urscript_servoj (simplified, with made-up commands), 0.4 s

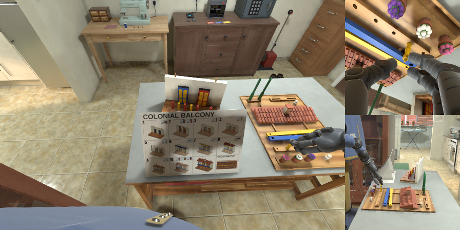R joints 107 75 -121 125 -46 -11 -13, 675 -368 883, 41 28 -87, -80 57 -19, 19, tips 0 -21 177, 15 20 178, -15 20 178. Torso joints 669. Base. Camera 126 21 1482, 60 25 -76, 38 -93 -1
servoj([1.8628, 1.3035, -2.1095, 2.1864, -0.8036, -0.1987, -0.2212])
rq_move(223)
set_thumb([0.000, -0.021, 0.177])
set_index([0.015, 0.020, 0.178])
set_middle([-0.015, 0.020, 0.178])
set_torso([0.669])
set_base([0.000, 0.000, 0.0000])

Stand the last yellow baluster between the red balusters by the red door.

servoj([1.8034, 1.2918, -2.1188, 2.1658, -0.7502, -0.2252, -0.2534])
rq_move(224)
set_thumb([0.000, -0.022, 0.176])
set_base([0.000, 0.000, 0.0004])
